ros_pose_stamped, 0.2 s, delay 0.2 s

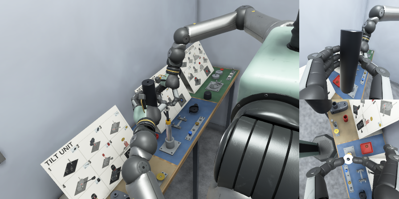R 512 -179 285, 7 42 -90, 99 -16 0, 17, tips 0 -20 129, 23 88 139, 0 15 131, -23 89 139. L 477 -29 417, 51 -86 0, -86 -51 0, 42, tips 0 31 144, 23 -28 146, 0 -29 146, -23 -29 146. Base. Camera 71 464 828, 53 -65 -54, -81 -57 -12
right_pose: {position: {x: 0.5117, y: -0.1786, z: 0.2846}, orientation: {x: -0.743, y: -0.633, z: -0.167, w: 0.143}}
right_gripper: {position: 0.0169}
right_thumb: {thumb_x: 0.0000, thumb_y: -0.0198, thumb_z: 0.1288}
right_index: {index_x: 0.0230, index_y: 0.0884, index_z: 0.1389}
right_middle: {middle_x: 0.0000, middle_y: 0.0147, middle_z: 0.1309}
right_ring: {ring_x: -0.0230, ring_y: 0.0893, ring_z: 0.1389}
left_pose: {position: {x: 0.4767, y: -0.0292, z: 0.4175}, orientation: {x: 0.613, y: -0.350, z: 0.617, w: 0.348}}
left_gripper: {position: 0.0425}
left_thumb: {thumb_x: 0.0000, thumb_y: 0.0312, thumb_z: 0.1443}
left_index: {index_x: 0.0230, index_y: -0.0285, index_z: 0.1459}
left_middle: {middle_x: 0.0000, middle_y: -0.0289, middle_z: 0.1465}
left_ring: {ring_x: -0.0230, ring_y: -0.0288, ring_z: 0.1460}
base: {forward: 0.0000, left: 0.0000, turn_left: 0.000}

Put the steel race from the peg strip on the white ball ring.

right_pose: {position: {x: 0.5104, y: -0.1791, z: 0.2825}, orientation: {x: -0.742, y: -0.633, z: -0.169, w: 0.143}}
right_gripper: {position: 0.0022}
right_thumb: {thumb_x: 0.0000, thumb_y: -0.0179, thumb_z: 0.1277}
right_index: {index_x: 0.0230, index_y: 0.0885, index_z: 0.1389}
right_middle: {middle_x: 0.0000, middle_y: 0.0108, middle_z: 0.1293}
right_ring: {ring_x: -0.0230, ring_y: 0.0889, ring_z: 0.1391}
left_pose: {position: {x: 0.4759, y: -0.0305, z: 0.4184}, orientation: {x: 0.613, y: -0.350, z: 0.617, w: 0.348}}
left_gripper: {position: 0.0276}
left_thumb: {thumb_x: 0.0000, thumb_y: -0.0092, thumb_z: 0.1266}
left_index: {index_x: 0.0230, index_y: -0.0034, index_z: 0.1378}
left_middle: {middle_x: 0.0000, middle_y: -0.0053, middle_z: 0.1394}
left_ring: {ring_x: -0.0230, ring_y: -0.0031, ring_z: 0.1371}
base: {forward: 0.0001, left: -0.0001, turn_left: 0.001}
